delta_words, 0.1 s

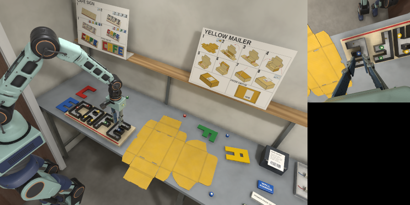R -170 864 802, 0 100 0, -85 0 52, 27. Base. Camera 1760, 3 66 75, 100 -5 0

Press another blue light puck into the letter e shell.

R up 4 away 1 tipaway 0 B500500500
